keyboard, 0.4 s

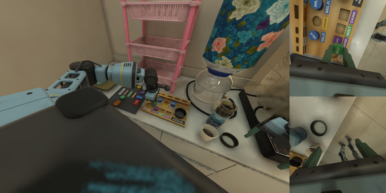R 444 388 128, 0 100 0, 30 0 -95, 100. L 64 465 437, 16 98 6, -42 13 -90, 29. Base. Head 39 43. Camera 549, 0 68 73, 100 0 0

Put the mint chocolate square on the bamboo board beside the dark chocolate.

L> d49 f28 s14 l2 x2
